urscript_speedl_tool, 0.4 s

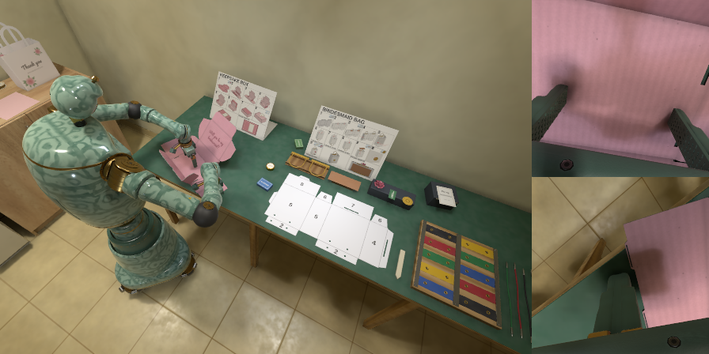R -219 1097 736, 1 100 -1, -61 2 79, 0. L -397 1094 993, 0 100 0, -60 0 80, 106. Base. Camera 1109, 3 78 62, 100 -3 0

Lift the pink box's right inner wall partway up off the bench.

speedl(in_tool([-0.026, 0.015, -0.003, 0.00, 0.00, -0.05]), a=5) # right
rq_move(255) # right
speedl(in_tool([0.000, 0.000, 0.003, 0.00, 0.00, 0.00]), a=5) # left
rq_move(10) # left
set_base([0.000, 0.000, 0.000])
